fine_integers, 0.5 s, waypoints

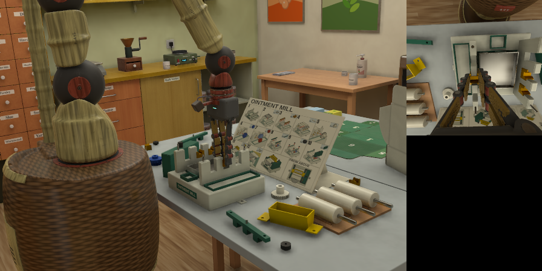R 399 -87 831, 0 0 -100, -10 100 0, 19. Base. Camera -219 -1152 1254, 44 85 -28, 88 -47 -6
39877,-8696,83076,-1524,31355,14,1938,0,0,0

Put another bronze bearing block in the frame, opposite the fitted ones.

39883,-8730,82009,-1529,31332,25,857,8,-2,0
